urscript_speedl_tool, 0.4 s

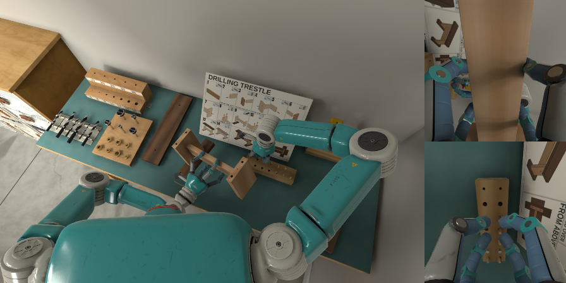R 132 909 377, -1 100 0, 93 1 36, 20, tips 0 -17 123, 17 0 123, 0 17 123, -16 0 123. L -52 823 316, 60 -2 80, -72 -46 52, 78, tips 0 48 122, 44 0 123, 0 -43 122, -49 0 122. Base. Camera 1025, -6 90 44, 100 7 0

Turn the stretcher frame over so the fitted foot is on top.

speedl(in_tool([-0.024, 0.043, 0.024, 0.01, 0.00, -0.03]), a=5) # right
rq_move(214) # right
set_thumb([0.000, 0.000, 0.000]) # right
set_index([0.000, 0.000, 0.000]) # right
set_middle([0.000, 0.000, 0.000]) # right
set_ring([0.000, 0.000, 0.000]) # right
speedl(in_tool([-0.002, -0.001, 0.000, 0.01, -0.01, -1.40]), a=5) # left
rq_move(128) # left
set_thumb([0.000, 0.000, 0.000]) # left
set_index([0.000, 0.000, 0.000]) # left
set_middle([0.000, -0.002, 0.000]) # left
set_ring([0.000, 0.000, 0.000]) # left
set_base([0.000, 0.000, 0.000])
